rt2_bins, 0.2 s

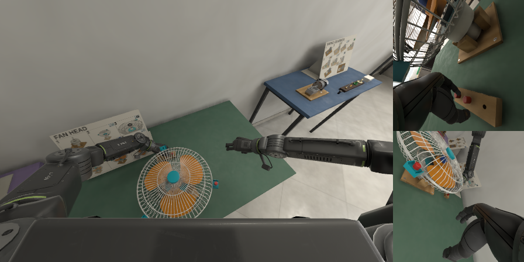R 423 -190 212, 32 2 -95, 24 97 10, 61, tips 13 3 105, 20 76 106, 6 76 105, -8 34 55, -18 33 50. L 483 195 45, 31 -11 -95, 33 94 0, 21, tips 13 -16 105, 13 -62 105, 5 -37 62, -8 -34 56, -18 -33 50. Base. Head 0 54. Camera 127 0 789, 58 0 -81, 0 -100 0

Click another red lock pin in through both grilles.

0 128 128 128 128 128 128 61 128 128 128 128 128 128 128 128 128 128 128 128 128 128 128 127 127 124 128 128 128 209 128 126 128 128 130 128 128 128 128 128 128 128 128 128 128 128 128 128 128 128
